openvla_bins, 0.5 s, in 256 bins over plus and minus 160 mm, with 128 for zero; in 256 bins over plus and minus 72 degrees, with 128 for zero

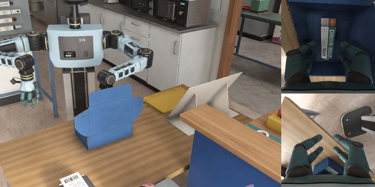R -555 48 1473, -3 89 46, 15 -45 88, 28, tips 19 -22 131, 19 22 131, -19 22 131, -19 -22 131. L -172 122 1489, -4 90 44, 58 38 -72, 59, tips 19 37 131, 19 -38 131, -19 -37 131, -19 37 131. Base. Camera 890, 3 -89 -45

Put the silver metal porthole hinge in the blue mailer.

128 128 128 128 128 128 65 128 128 128 128 128 128 128 128 128 128 128 128 201 100 181 129 105 117 137 128 128 128 128 128 128 128 128 128 128 128 128 128 128 128
